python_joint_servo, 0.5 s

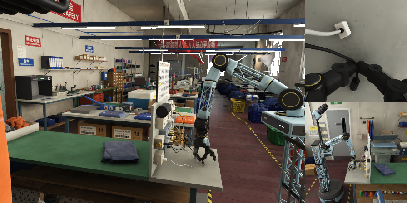R joints 28 59 18 116 105 -26 43, 565 -153 40, -8 -16 -98, -97 -21 11, 0, tips 0 -11 176, 30 95 176, 0 9 179, -30 95 176. Torso joints 711. Base. Camera 876 1412 702, 4 -99 -15, -100 -5 3
arm.servo_j([0.481, 1.035, 0.313, 2.029, 1.837, -0.458, 0.749])
arm.gripper.move(0.000)
arm.move_thumb(0.000, -0.011, 0.176)
arm.move_index(0.030, 0.095, 0.176)
arm.move_middle(0.000, 0.009, 0.179)
arm.move_ring(-0.030, 0.095, 0.176)
torso.move(0.711)
base.move(0.000, 0.000, 0.000)

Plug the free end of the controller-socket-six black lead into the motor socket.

arm.servo_j([0.454, 1.006, 0.290, 2.084, 1.717, -0.424, 0.703])
arm.move_thumb(0.000, 0.008, 0.168)
arm.move_index(0.030, 0.094, 0.176)
arm.move_middle(0.000, -0.020, 0.163)
